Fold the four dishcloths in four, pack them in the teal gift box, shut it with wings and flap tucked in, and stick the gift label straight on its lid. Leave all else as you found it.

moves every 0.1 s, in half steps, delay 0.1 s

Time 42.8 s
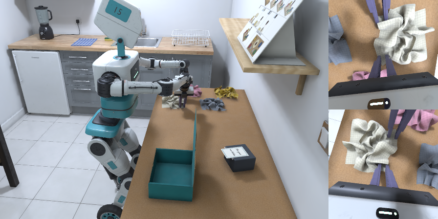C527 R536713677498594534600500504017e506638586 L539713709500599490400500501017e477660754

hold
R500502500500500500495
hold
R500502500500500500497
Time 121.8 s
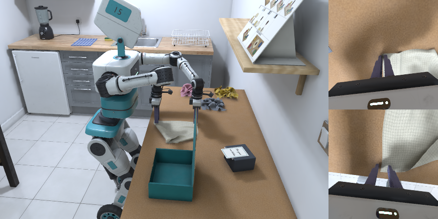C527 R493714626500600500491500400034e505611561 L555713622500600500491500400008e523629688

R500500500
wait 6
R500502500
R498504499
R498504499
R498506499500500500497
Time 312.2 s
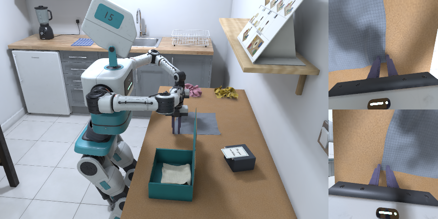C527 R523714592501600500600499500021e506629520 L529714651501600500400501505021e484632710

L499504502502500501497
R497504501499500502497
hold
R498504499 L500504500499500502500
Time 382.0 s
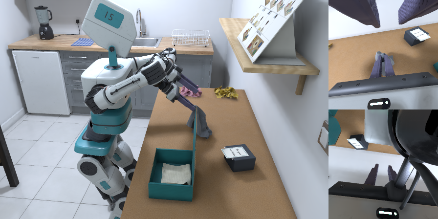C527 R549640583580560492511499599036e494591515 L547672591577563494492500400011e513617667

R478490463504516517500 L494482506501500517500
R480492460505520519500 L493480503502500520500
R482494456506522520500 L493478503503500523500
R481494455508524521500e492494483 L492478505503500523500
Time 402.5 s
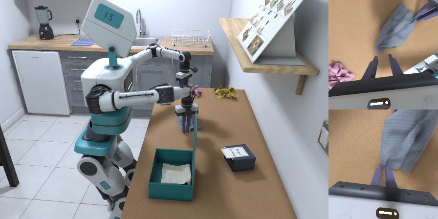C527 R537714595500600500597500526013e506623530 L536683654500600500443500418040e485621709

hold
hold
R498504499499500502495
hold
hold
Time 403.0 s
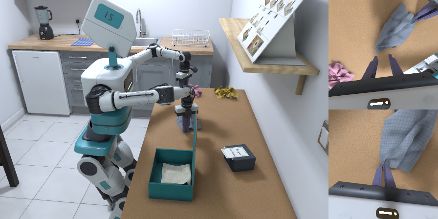C527 R537714595500600501597499526010e506623530 L536683654500600500443500418040e485621709

hold
R498504499500500500495
hold
hold
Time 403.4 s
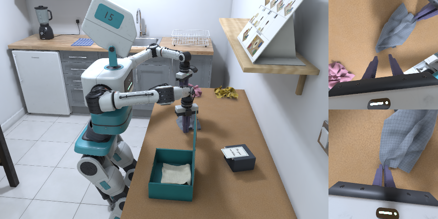C527 R537714595501600501597499526008e506623530 L536683654500600500443500418040e485621709

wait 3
R497492498 L500500500500504500500
R496482495 L499500497500506500500
R497472493 L496502495500510500500
R497466493 L494502494500512500500
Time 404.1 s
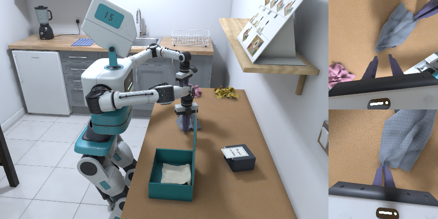C527 R537711594500600500597500526008e506622529 L536683654500600500440500420040e485621709

R496464491 L496502495500514500500
R497468489 L494502494500516500500
R494472487499502502500 L493502493500516500500
R492476486 L493502493500518500500
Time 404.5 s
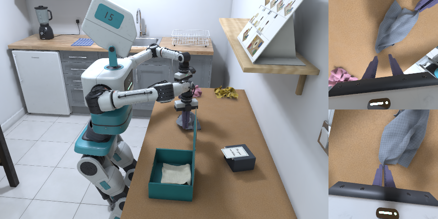C527 R536704592500600500597500526008e505618526 L534683652500600500432500427040e485621708

R487476483500504500500e495476481 L494504494500520500500
R484476481500506500500 L493504493500520500500
R481478477500508500500 L491502492500520500500
R480480476499510502500 L492502490500522500500
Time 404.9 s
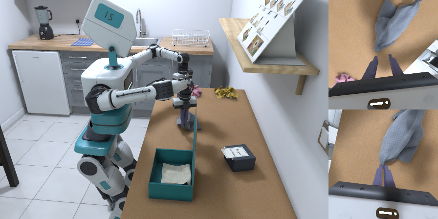C527 R533699588500600500598500522008e504613522 L533684651500600500422500438040e485622708

R477480472499512502500 L492504490500522500500e501494498
R477482472500512500500 L492504490500522500500
R475486473500512500500 L491502492500524500500
R476488474499512502500 L491502492500524500500
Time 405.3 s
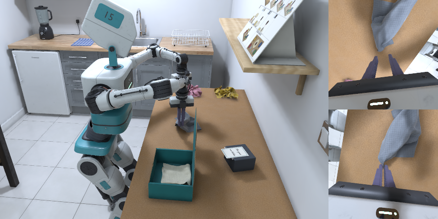C527 R528694582501600500599499513008e503609515 L531684649500600500412500452040e485621708

R478490475499510502500 L493502493500522500500
R477496476500510500500 L492504490499522502500
R479502477500510500500e490488478 L492504490499524502500
R479506477499512502500e491488480 L491502492500522500500
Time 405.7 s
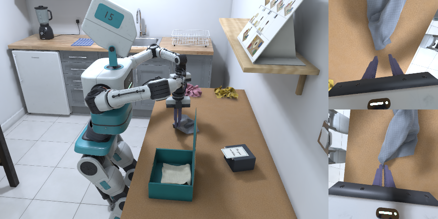C527 R523693577501600500600499505008e500606508 L529685647500600500405500469040e486621708

R478510479499512502500 L491502492500522500500
R476516478500512500500 L494504491500522500500
R476520478500512500500 L494504491500520500500
R477524476500514500500 L493502493500518500500
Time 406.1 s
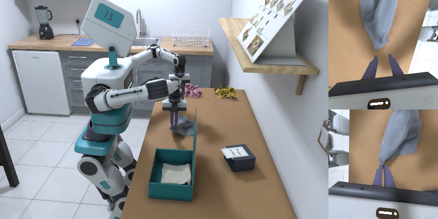C527 R518696572500600500600500496008e499605504 L527686645500600500401500485040e486622708

R476526478500514500500 L493502493500518500500
R476526478500512500500 L494502494500516500500
R477526481500510500500 L494502494500514500500
R479526480499510502500 L496502495500514500500
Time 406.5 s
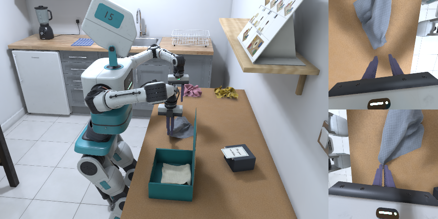C527 R513701567501600500599500486008e497606499 L526686644500600500400500498040e487622707

R483524485500510500500 L496500495500512500500
R484522488500510500500 L496500495500510500500
R488518488500506500500e498500496 L498502496500506500500
R493512493500504500500 L499502497500504500500
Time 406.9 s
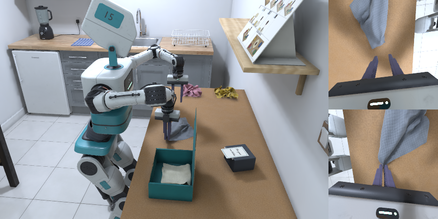C527 R509706564500600500598500479008e497608497 L525686643500600500400500507040e487622707

R498506496
R498502499 L500500500500502500500
hold
hold
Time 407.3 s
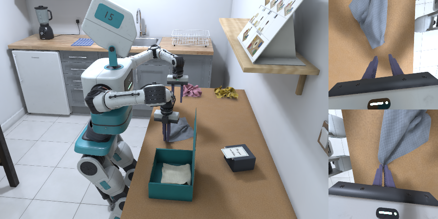C527 R508708563500600500597500477007e497608496 L525686642500600500400500509040e487622707

R501494503 L496506495
R502488504 L492512490
R504482505 L491516485500498500500
R504478505500498500500 L490520482
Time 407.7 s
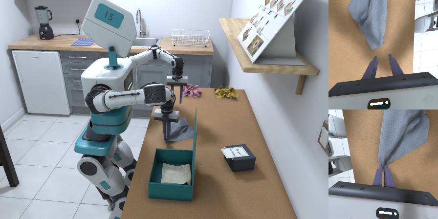C527 R509706564500600500597500478007e497607496 L524688641500600500400500508040e487623707

R505476508 L488524481e510500492
R508472510 L486526480500498500500
R506470509500498500500 L484528476
R506470509 L483530473
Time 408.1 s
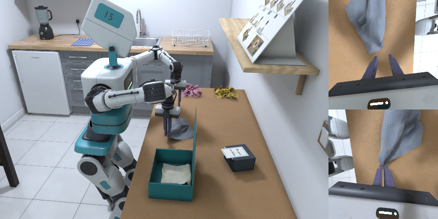C527 R510700565501600500598500479008e496605497 L521694637500600501400500507040e490623705

R506470509 L485530474500498500500
R506470509500498500500 L484530476
R506472509 L486528477
R505474508 L488526478
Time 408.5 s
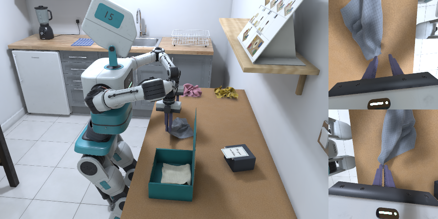C527 R511693567501600500598500480008e495602498 L518700631500600501400500506040e493626702

R505476508 L488524481499498502500
R506480506500498500500 L489520484
R504486505e497488505 L491514488
R502490504 L494510491
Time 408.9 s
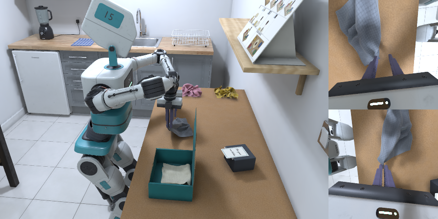C527 R512689569500600500598500481008e495601498 L515705627499600501400499505040e496628699

R501494503
hold
R500500500 L501500498
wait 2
L499508494
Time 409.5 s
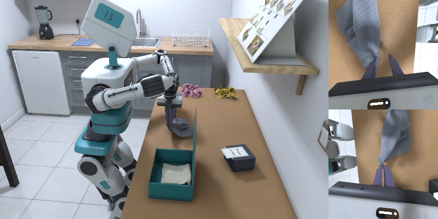C527 R513688569500600500598500481008e495599499 L515706626499600500400499505040e497629698

L497518489
L497522489
L497520493
L499520497
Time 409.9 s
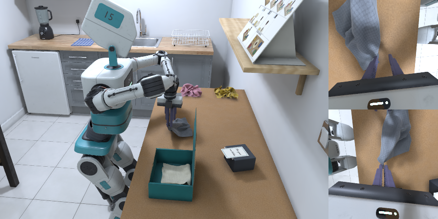C527 R513688569500600500598500481008e495599499 L514709624499600500400499505040e498630697

L500520500e503500499
L500516500e500500500
L500510500
hold
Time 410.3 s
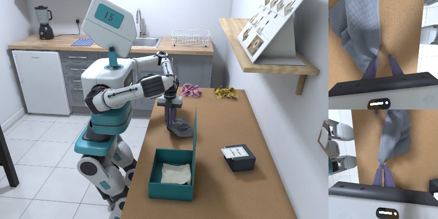C527 R513688569500600500598500481008e495599499 L514713624499600500400499505040e499631696

L496506502500504500500
L494506506500514500500
L489504510500524500500
R500498500 L487504513501532503500
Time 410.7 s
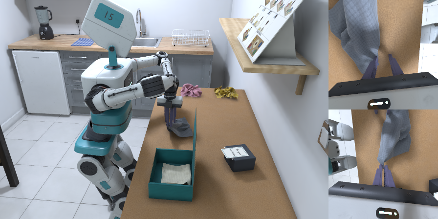C527 R513688569500600500598500481008e495599499 L514713624501600500400501510041e498631696

R498498499 L488504516501536503500
R498496499 L487504518502538501500
L485504517502538501500
R498498499 L487504518501538503500
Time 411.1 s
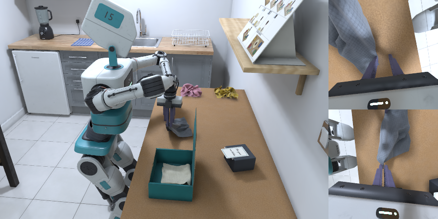C527 R512687569500600500598500481008e494599499 L512714627501600500406501534041e496631699

R499498497 L488504516501538503500
R498496499 L488504516501538503500
R498496499 L489504519502536501500e489494510
R498496499 L489504519502536501500e489492510
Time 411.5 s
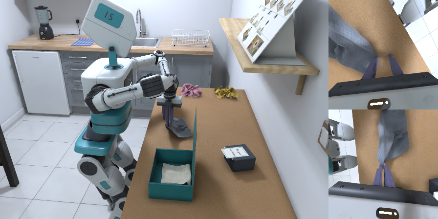C527 R512687569500600501598500481008e494599498 L510714630501600499419501559041e493631702

L490502517503538502500
R499498497 L494504513502534501500
R498498496 L495502511502528501500
L495492509
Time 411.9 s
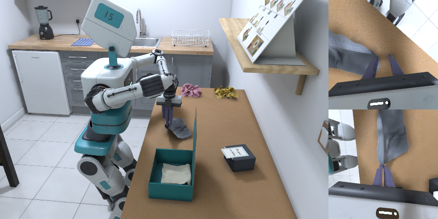C527 R512686568500600500598500481007e494598498 L509714633501600500438501578041e490630705

R498498499 L495482504
R498500499 L498474499502496501500
L498472499500490500500
R499502497 L499478497500484500500
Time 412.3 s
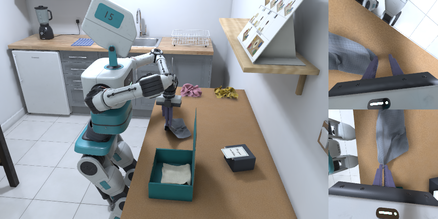C527 R511686568500600500598500481007e493598497 L508710634500600501442500581040e490629705

R499504497 L498486496499478502500
R499506497 L500490493499470502500
R498506499 L499492490500464500500
R497506498 L499494490500462500500
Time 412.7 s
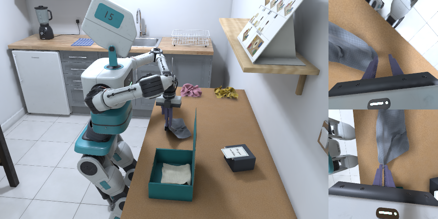C527 R511687568500600500598500481007e494599497 L508707633500600500429500570040e490628705

R497508498 L496496491500462500500
R498508499 L497494493500464500500e506490494
R499510497 L497494493500464500500
R499512497 L494494494500464500500
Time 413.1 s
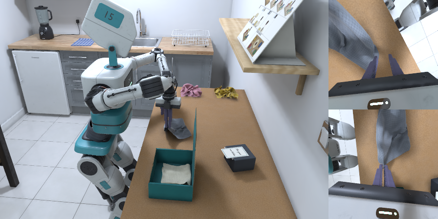C527 R511688567500600500598500481007e494599497 L507705631500600500412500547040e491627704

R499512497 L491496495502466501500
R498510499 L494496494500468500500
R498512499 L497498493500470500500
R499512497 L496498495500472500500
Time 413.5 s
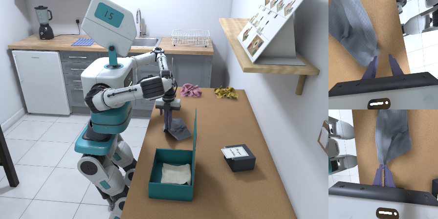C527 R510691567500600500598500481007e494600497 L506704630500600500403500523040e492626703

R499514497 L497500493500474500500
R499514497 L497500493500478500500
R498514496 L499500494500480500500
R498516496 L499500494500480500500
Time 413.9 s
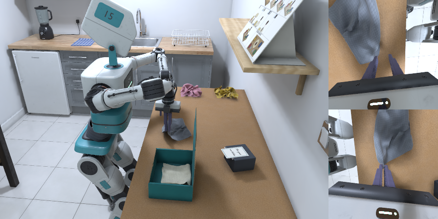C527 R510694566500600500598500481007e495602496 L505704629500600501400500503040e493627702

R498514499 L499500494500482500500
R500508500
L498500499
R500500500
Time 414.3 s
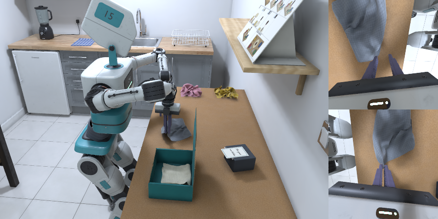C527 R510696566500600500598500481007e495603496 L505704628500600501400500491040e494627701

hold
L500502500499502502500
R500502500 L499510494499514502500
R500504500 L496518491500528500500e510502487
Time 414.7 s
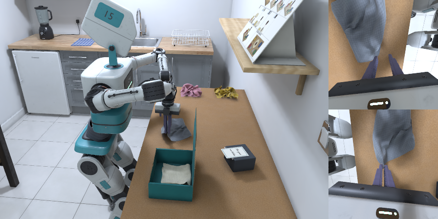C527 R510696566500600500598500481007e495603496 L505704627500600500400500493040e494627701

R500504500e498500503 L495520490501534498500e512502488
R500504500 L495518490500530500500e510508487
R500504500 L497520493500524500500e508508491
R500506500 L499520494500518500500
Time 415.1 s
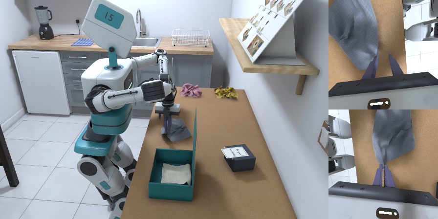C527 R510698566501600500598500481007e495603497 L504709625500600501401500516040e496628699

R500506500 L499518497500514500500
R498508499 L500520500500510500500
R500506500 L500516500498506499500
R500506500 L500512500498506499500
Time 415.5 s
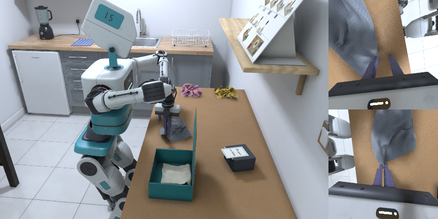C527 R510699566500600500598500481007e495604497 L504713625500600501403500525040e498630698

R500506500
R500508500 L497504501502506501500
R500508500500498500500 L496504507502518501500
R500508500 L493504512499530502500
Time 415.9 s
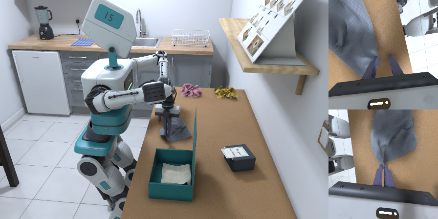C527 R510700566500600500598500481007e496605497 L504713625501600501405501531041e497631698

R500510500500496500500 L493504515501534503500
R500510500500494500500 L493504515502536501500
R500510500500492500500 L495504516502536501500
R497512501500492500500 L495504516501536503500
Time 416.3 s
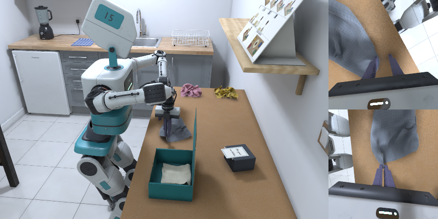C527 R510702566500600500599500485007e496606497 L503714627501600500416501554041e495630700

R497512501500490500500 L495504516501536503500e490494508
R498512499500490500500 L495504516502536501500e492492505
R498512499500490500500 L495504516502536501500
R498514499500490500500 L493504515503536502500
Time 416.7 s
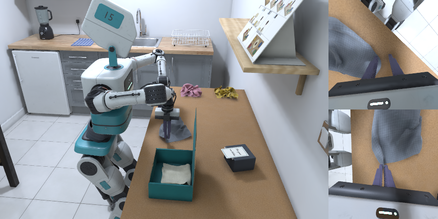C527 R509705566500600500600500492007e497607497 L503714630501600499433501574041e492629703

R499512502500490500500 L496504514503536502500
R500510500500492500500 L497504512502536501500
R500510500500492500500 L497504512501536503500
R500510500500494500500 L496504514503536502500
